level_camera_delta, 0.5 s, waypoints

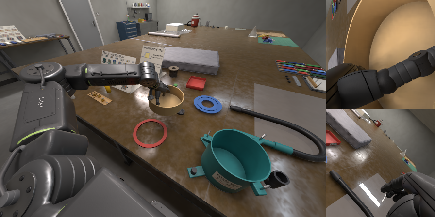R 549 214 164, 8 97 24, 31 -26 91, 81, tips 13 -10 103, 18 89 104, 3 90 105, -11 90 102, -24 88 86. L -41 358 490, -39 83 41, -88 -20 -44, 81, tips 100 -5 45, 18 -87 105, 4 -125 89, -11 -115 86, -13 -29 52. Base. Head 31 43. Camera 567, 0 68 73, 100 0 0

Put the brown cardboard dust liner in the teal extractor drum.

R500500500t500500500m500500500r500500500 L615448416497538500500t499511491i500500500r488494493l500500501 B500500500
